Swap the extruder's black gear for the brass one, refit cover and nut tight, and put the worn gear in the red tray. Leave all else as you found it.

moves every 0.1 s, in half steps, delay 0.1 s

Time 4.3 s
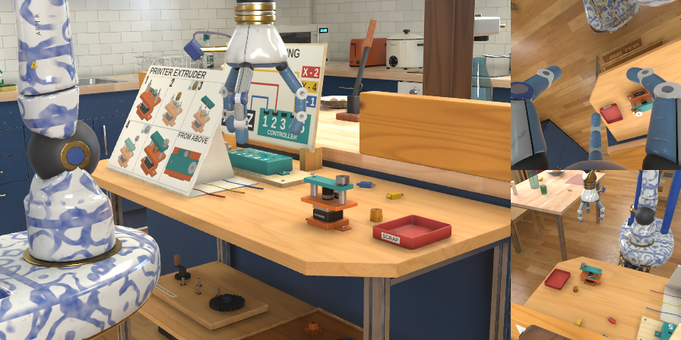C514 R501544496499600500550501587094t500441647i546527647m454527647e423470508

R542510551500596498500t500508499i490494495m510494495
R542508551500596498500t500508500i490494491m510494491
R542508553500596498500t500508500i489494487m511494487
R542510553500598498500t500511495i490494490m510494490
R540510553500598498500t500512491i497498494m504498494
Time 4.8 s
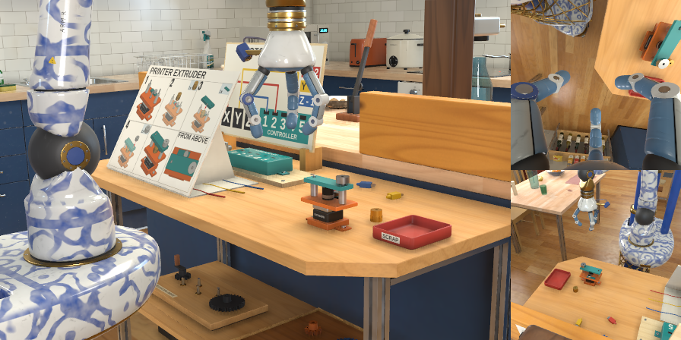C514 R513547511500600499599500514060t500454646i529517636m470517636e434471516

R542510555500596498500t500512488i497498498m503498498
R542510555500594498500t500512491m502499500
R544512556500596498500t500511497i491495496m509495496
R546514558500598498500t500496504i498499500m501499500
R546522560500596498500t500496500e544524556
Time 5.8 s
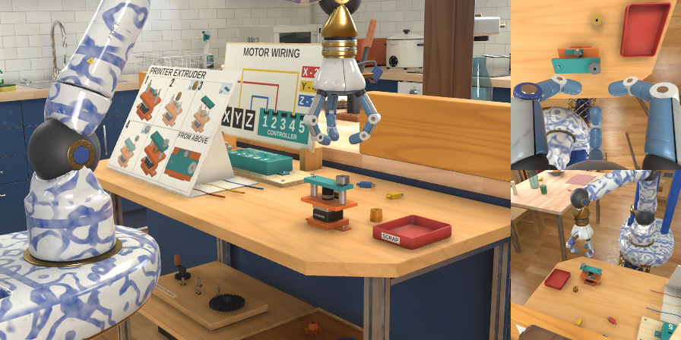C514 R535562540499600499498499400039t500471633i523514632m477514632e456483541

R502520500502518498500m497502501
R500506498m493504503
hold
hold
R502512500500544500500t500502500i498499500m502499500
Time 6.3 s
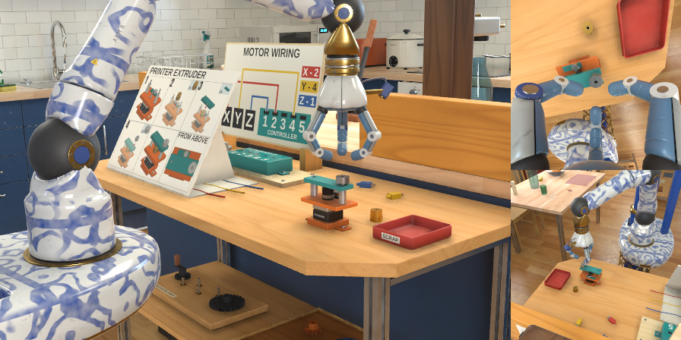C514 R535566540500600500486500401039t500473632i524514632m476514632e456483541

R502526500500588500500t500505499i496498498m504498498
R502534502500604500500t500502500i498499500m501499500
R500534500498606500500t500503499i496498498m504498498
R500532500498604500500t500507497i491495495m509495495
R500528500500598498500t500501500i498499500m502499500
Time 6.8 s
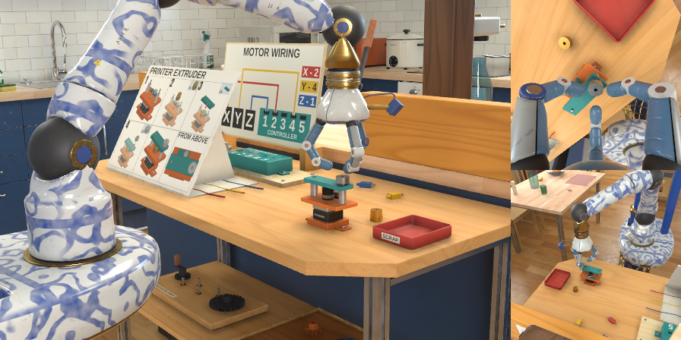C514 R536574540500600500418500443031t500476631i521512631m479512631e459488550

R500520500500586498500t500497502i503502503m497501503
R500512500500570500500i505503504m495503504
R500506500500540500500
hold
hold
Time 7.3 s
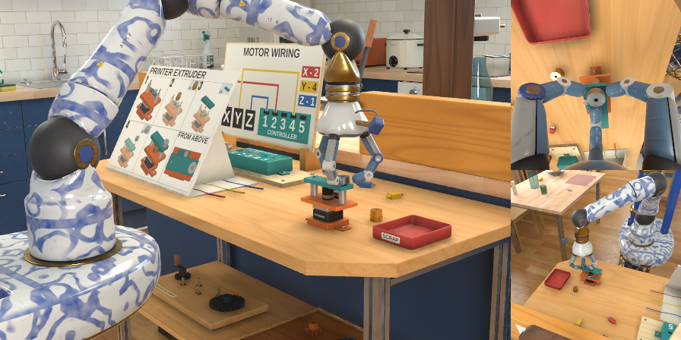C514 R536578540500600500400500501033t500475633i521512633m479512633e459491555

hold
R500500502500502500500t500505500i497499500m502498500
R500502502500506500500t500507500i496498500m504497500
R500502500i496497500m504497500
Rt500504500i496497500m505498500
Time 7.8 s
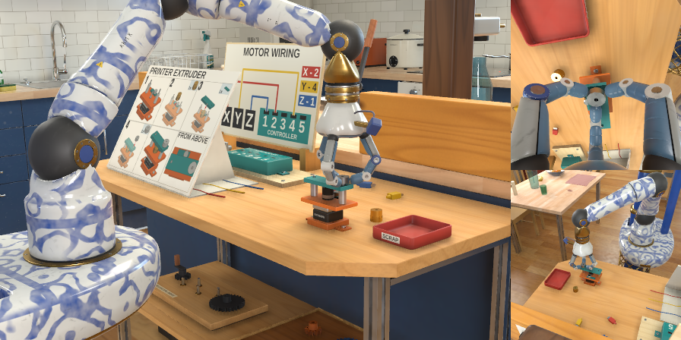C514 R536578540500600500400500503025t500481633i518511633m482510633e459492555

Rt500498500i496497500m505498500
R498498500500494500500i498499500m505498500
R498500500500468500500t500500499i499499499m501499499
R500500500500440500500t500505497i495497496m504498496
R502500498500414500500t500508496i491495493m508496493
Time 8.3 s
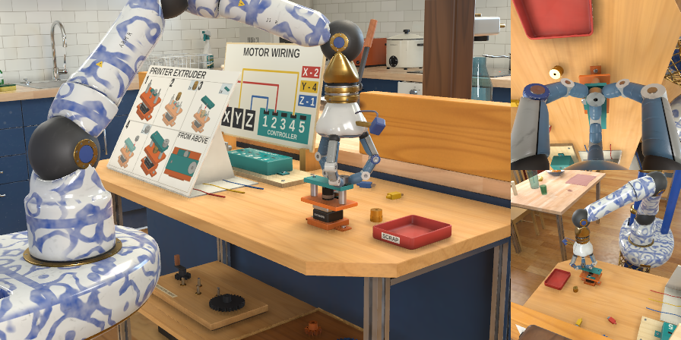C514 R535578540500600500402500480021t500481632i516509633m485508633e459490553

R502500498500398500500t500508495i489493492m511495492
R500498500500392500500t500507496m510494493
R500498500500390500500i491492494m510495494
R500498500500388500500t500506497
R502498500500390500500
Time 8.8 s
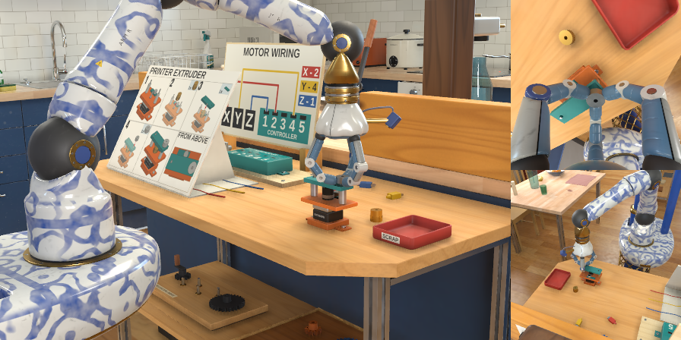C514 R535578540500600500455500411018t500482631i514510632m485508631e459487546

R500498500500390502500
R500498500500390502500
R500498500502388500500
R500498500502390500500
R500498500500390500500
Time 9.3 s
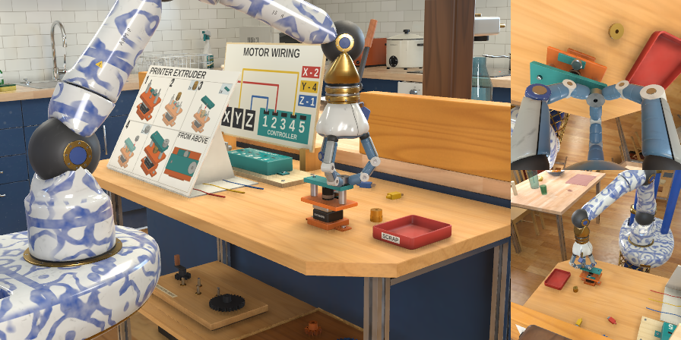C514 R536578540500600500563500422018t500482632i514510632m486508632e460484537

R500498500500390502500
R498500500500390502500
R498500500500390500500
R498498500500388500500
R498498500500390502500
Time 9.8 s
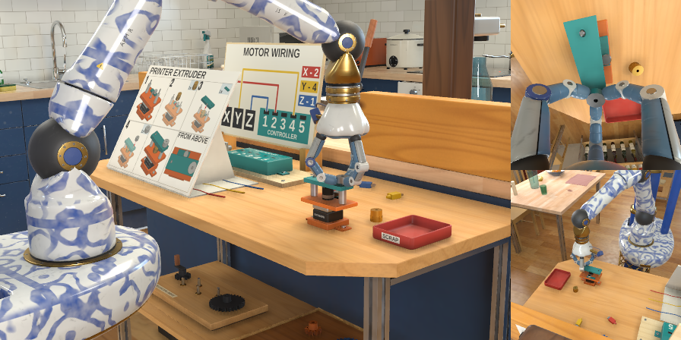C514 R536578540500600500599500516018t500482632i514510632m486508632e462483531

R498500500500390502500
R498500500500390500500
R498500498502390500500
R498500498502390502500
R498500498500390500500
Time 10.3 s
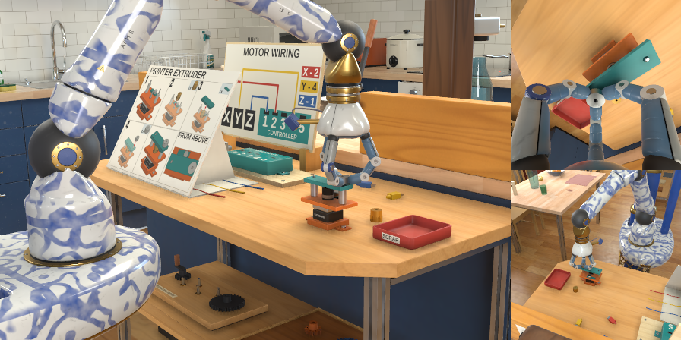C514 R536578541500600500537500593018t500482632i514510632m486508632e463482526

R498500498500390500500
R498500498500390500500
R498500496500390500500
R498500496500390500500i492491493
R498500496500390502500
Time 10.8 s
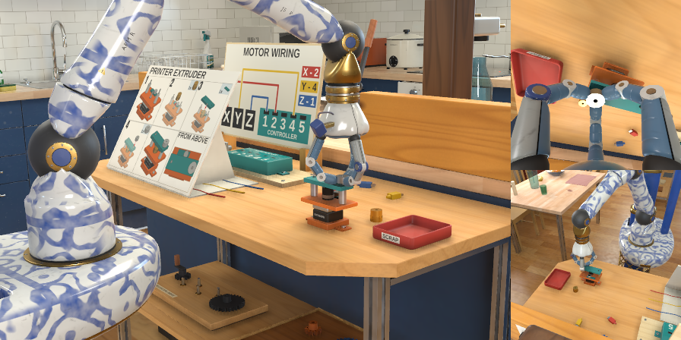C514 R536578541500600500438500579018t500482632i514510632m485508632e464482521

R498500496500390502500e503502488
R500500496502388500500
R500500496502390500500
R500500496500398500500
R500500496500436500500
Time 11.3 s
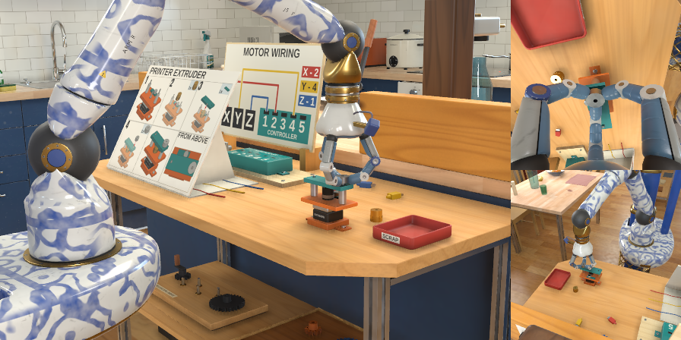C514 R535578541500600500401500488018t500482632i514509632m485508632e465483517

hold
hold
hold
R502500496500504500500t500504498i496496497m505498497
R502498496500508500500t500501500i499500500m501500500
R500498496500522500500t500499500i501500500m499500500
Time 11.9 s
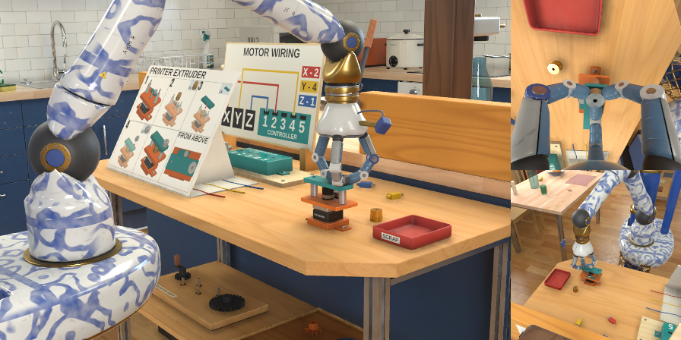C514 R535578541500600500402500479019t500482632i514509632m485508632e465483516

R500500496500538500500t500498500i501500500m499500500
R500500498500566500500t500497499i502501499m499500499
R500500500500592500500t500497499i503502499m499500499
R500500500500604500500t500496500i505502500m496502499
R500500500500604500500t500498501
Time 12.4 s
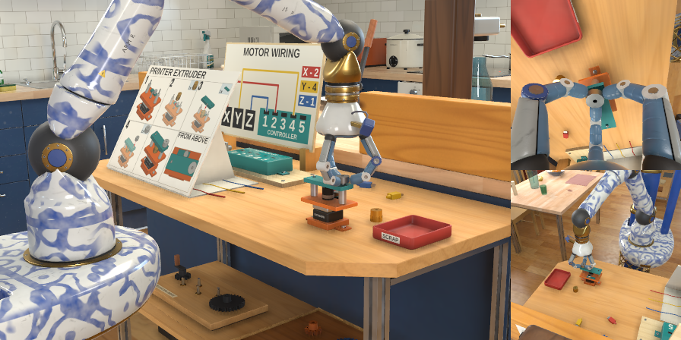C514 R535578540500600500407500536025t500478632i517511632m482510632e464482519

R500500500498606500500i503501501m497502500
R500500500498606500500m499501501
R500500500500604500500
R500500500500604500500
R500500500500604500500
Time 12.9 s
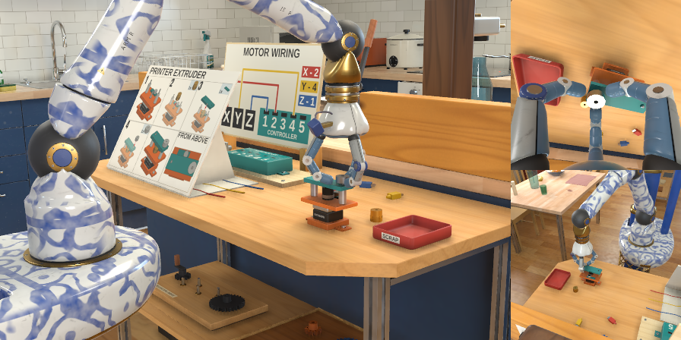C514 R535578540500600500479500598032t500476633i520512632m479512633e463482524

R502500500500604500500
R500498500500606500500
R500498500498604500500
R500500500498604500500
R500500502500604498500
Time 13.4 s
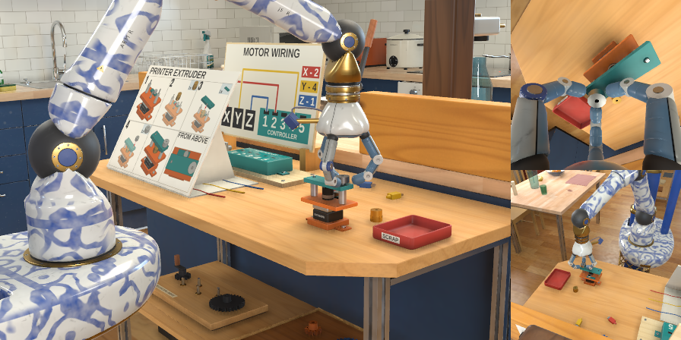C514 R536578540500600500570500571032t500476633i520512632m479512633e462483529

R500500500500604498500
R500500500500606500500
R500500500500604500500
R500500500500604500500
R498500500500604500500
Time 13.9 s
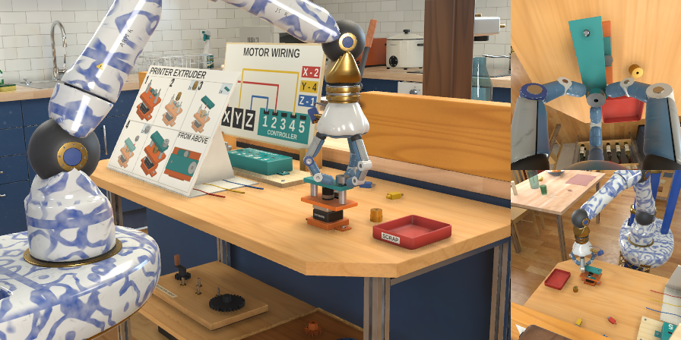C514 R536578540500600500598500480032t500476633i520512632m479512633e461483534

R500500500500604500500
R500500500498604500500
R500500500498606498500
R500498500500604498500
R500498500500604500500
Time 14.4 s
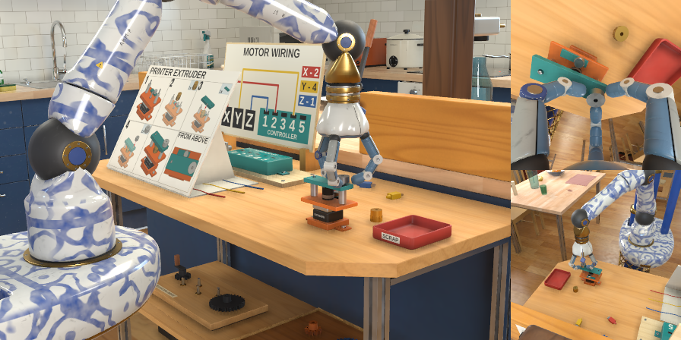C514 R536578540500600500537500407032t500476633i520512632m479512633e460485539

R500500500500604500500
R500500502500604500500
R500500502500604500500
R500500500498604500500e497514536
R500500500498604500500
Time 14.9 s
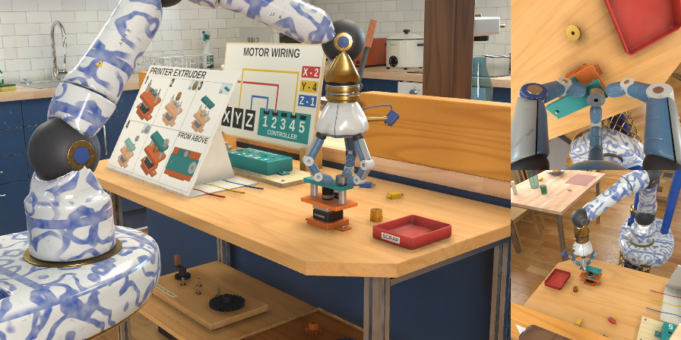C514 R536578540500600501443500418032t500476633i520512632m479512633e459487547

R500500502500606500500
R500500500500606500500
R500500500500596500500
R500500500498560500500
hold
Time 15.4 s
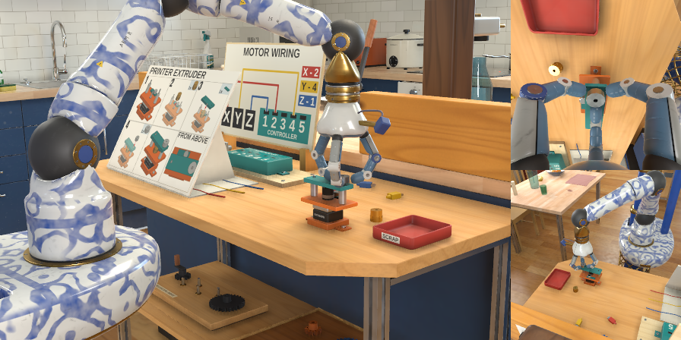C514 R536578540500600500400500497032t500476633i520512632m479512633e459491554

R500500500500502500500
hold
Rt500503500i498498500m503498500
R500498500500502500500t500505500i496497500m504497500
R500498500500504500500t500505500m505497500
R500498502500504500500t500504500i496498500m505497500
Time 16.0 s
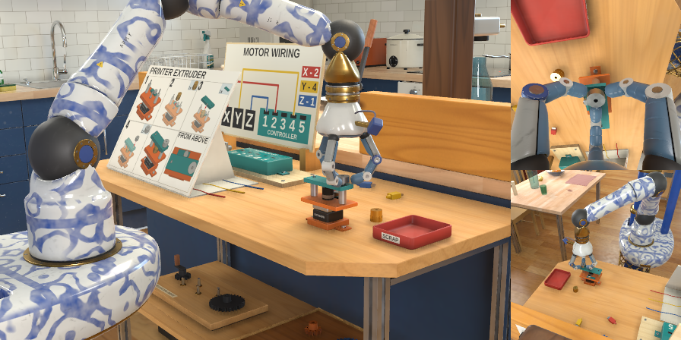C514 R536578540500600500400500502025t500480633i518510633m482510633e459491554

Rt500499500i496498500m505498500
Ri499500500m502499500
R500500500500494500500t500501499i497498498m503498498
R500500500500468500500t500505497i494497495m506497495
R500500498500440500500t500506496i491495494m508496493
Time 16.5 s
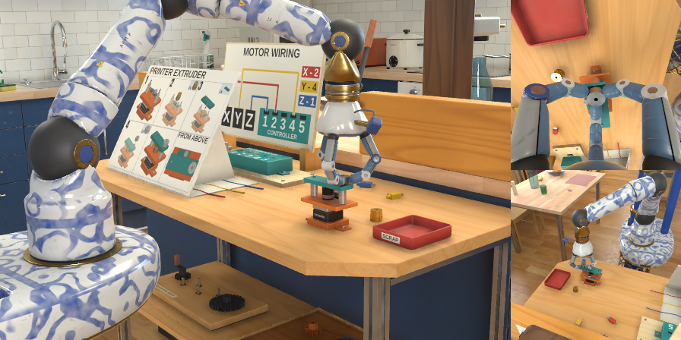C514 R536578540500600500400500498021t500481633i516509633m485508633e459491554

R500500498500414500500t500505497m508496495
R500498498500398500500
R500498498500390500500i493495496m508497496
R502498500500388500500
R502498500502390500500
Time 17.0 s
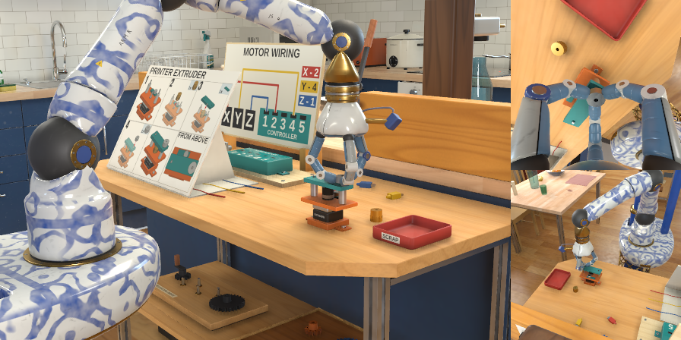C514 R535578540500600500438500422019t500482631i515509632m485507632e459487546

R500498500502390500500
R500498500500390500500
R502498500500390500500
R502498500500390502500
R500498500500390502500m509498495
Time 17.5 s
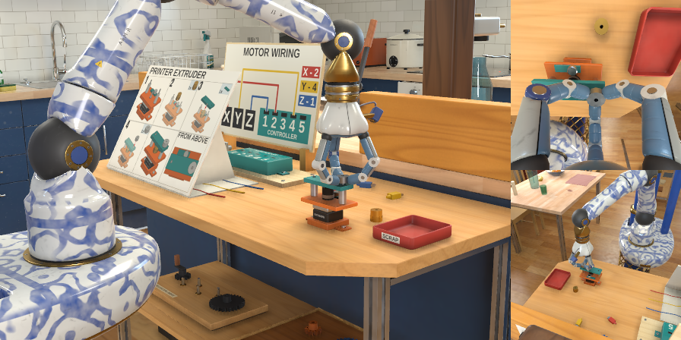C514 R536578540500600500536500407019t500482632i515509632m485507632e460484538

R500498502500388500500
R500498502502388500500
R500498502502392502500
R500498502500390502500
R500498502500390500500
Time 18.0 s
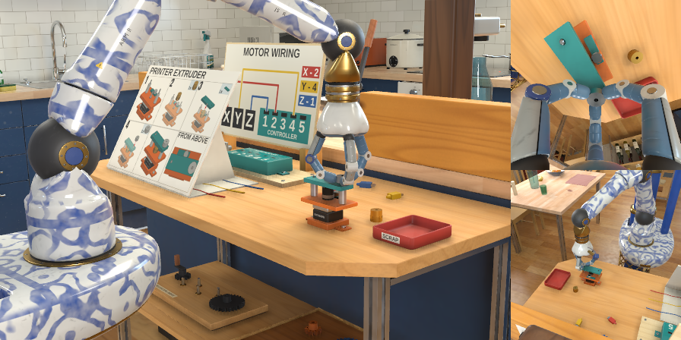C514 R536578540500600500599500484019t500482632i515509632m485508632e461483532

R498498502500390500500
R498498502500390502500
R498498502500390502500
R498498502500390502500
R498498502500388502500
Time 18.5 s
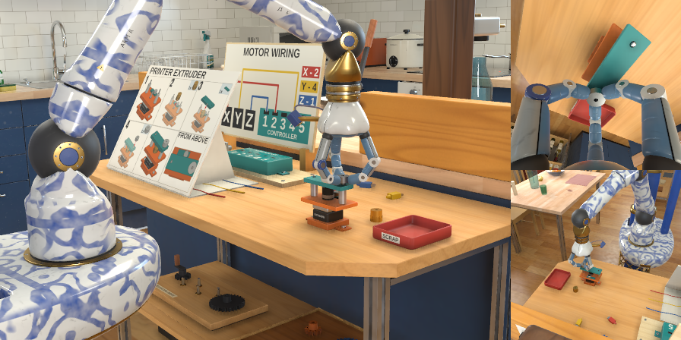C514 R536577540500600500564500577019t500482632i515509632m485508632e462482527

R498498500500390500500
R498498500502390500500
R498498500502390502500
R498498500500390502500i493494495m509499495
R498498500500390500500
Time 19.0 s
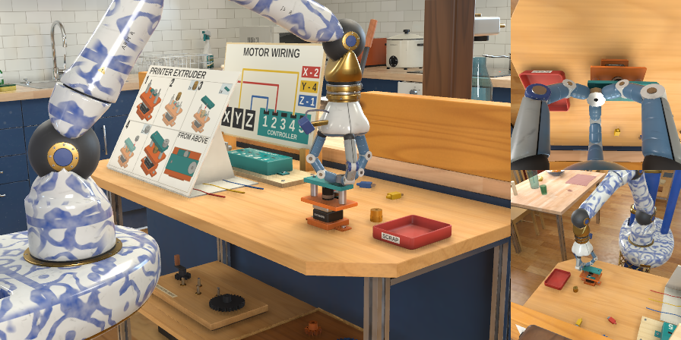C514 R536577541500600500465500594019t500482632i515509632m485508632e464482522

R498498500500390500500
R498498498500390500500
R498498498500390500500
R498498498502390500500
R500498498502398502500
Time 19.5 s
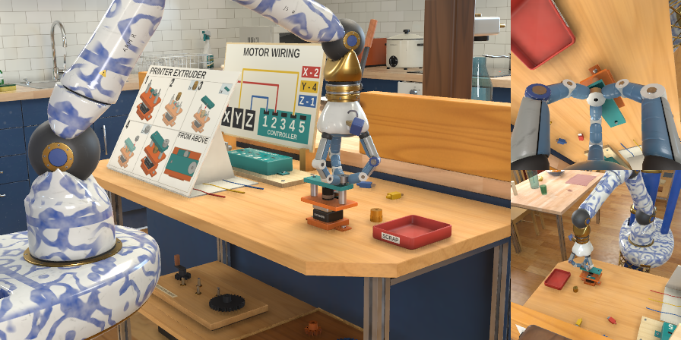C514 R536577541500600500402500517019t500482632i516509632m486508632e465482517

R500498498500436500500
hold
hold
hold
R500500500500500500500
hold
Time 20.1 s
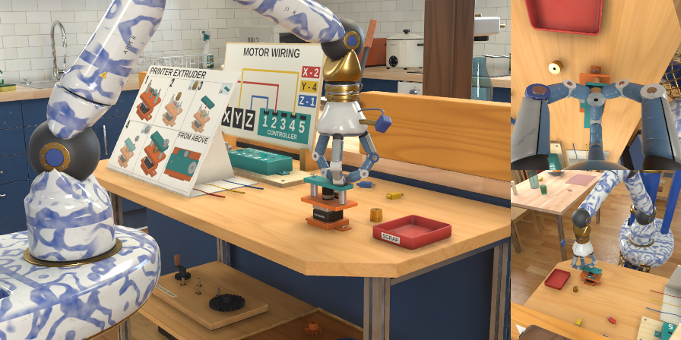C514 R535577541500600500402500478019t500482632i516509632m486508632e465482516

hold
Ri492496495m508498496
R500498498t500502499i495497497m505499498
R500498498500504500500t500501500i499499500m501500500
R502498498500512500500t500499500i501500500m499500500
R502498498500524500500t500498500m499501500
R500498498500544500500t500498499i502501499m499501499
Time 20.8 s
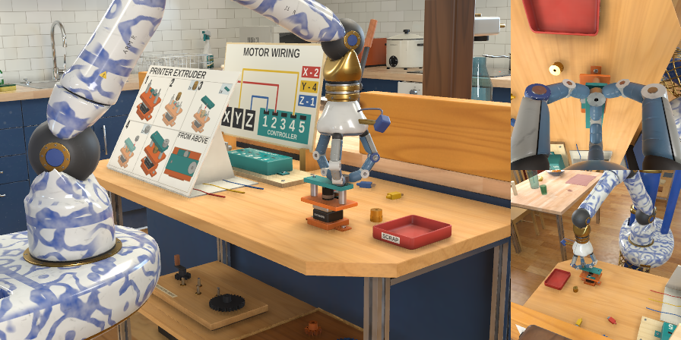C514 R536577541500600500401500488022t500481632i517509633m484510633e465482516

R500500500500574500500t500497500m498501499
R500500500500594500500t500496500i504502500m497501499
R500500500500602500500t500497500
R500500500500604500500m497501500
R500500500500604500500i501501500m498501500
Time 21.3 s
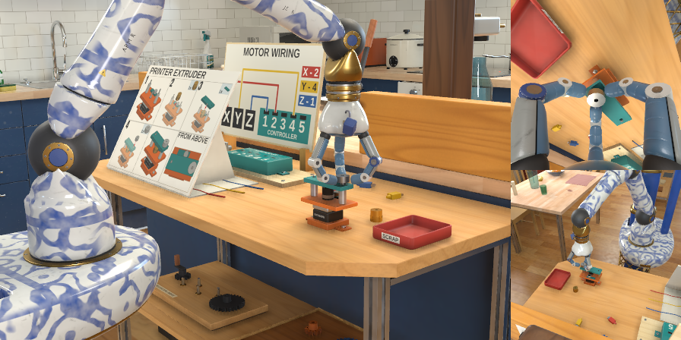C514 R536577540500600500425500566030t500477632i521511632m481511632e464482520

R500498500500606500500
R500498500498606500500t500500501
R500500502498604500500
R500500500500604500500
R500500500500604500500
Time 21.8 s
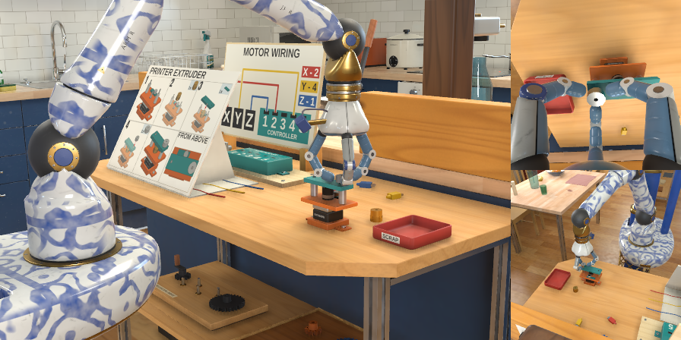C514 R536577540500600500515500599031t500476633i521512632m479512632e463482524

R500500500500604500500
R500500500498604500500
R500500500498606500500
R500500500500604498500
R500500500500604498500
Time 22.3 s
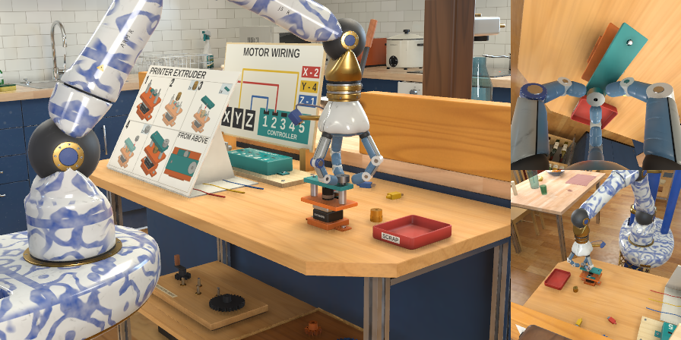C514 R536577540500600500591500542031t500477633i521512632m479512632e462482529

R498500500500604500500
R500500500500604500500
R500500500500604500500
R500500500500604500500
R500500500498604500500
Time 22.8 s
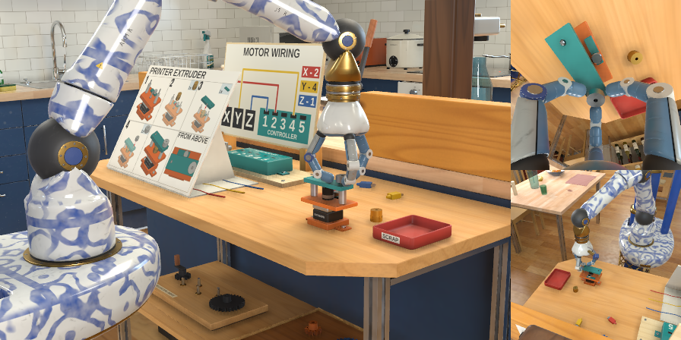C514 R536577540500600500585501447031t500477633i521512632m479512632e461483534

R500500500498606500500
R500500500500606498500
R500500500500604498500
R500498500500604500500
R500498500500604500500
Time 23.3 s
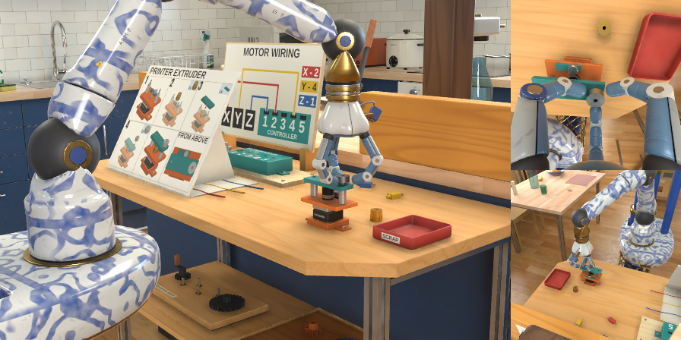C514 R536577540500600500502500400031t500477633i521512632m479512632e460485540

R500500500498604500500
R500500500498604500500
R500500500500604500500
R500500500500604500500
R500500500500606500500
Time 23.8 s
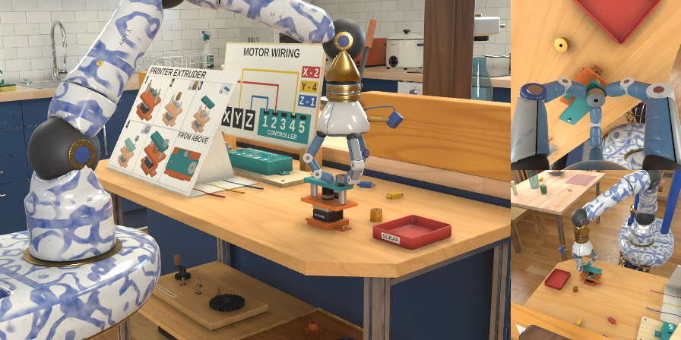C514 R536577540500600500418500443031t500477633i521512632m479512632e460487547

R500500500498606500500e497518538
R500500500498586500500
R500500502500546500500
R500500500500514500500
hold
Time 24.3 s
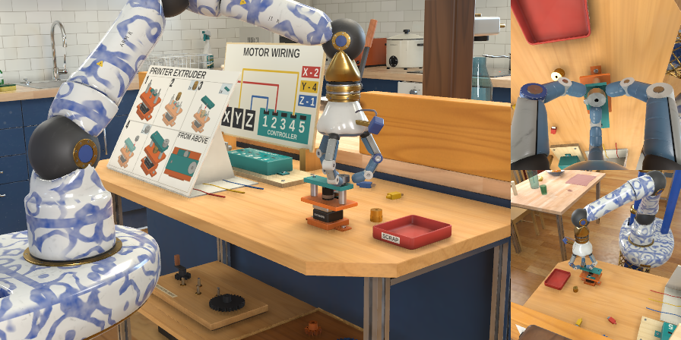C514 R536578540500600500400500501031t500477633i521512632m479512632e459490553

R500500500
R500500500500500500500t500504500i496498500m503498500
R498500500500504500500t500505500m504498500
Ri496498500
R500500500500502500500t500504500i496498500m504498500
Rt500498500i496498500m504498500
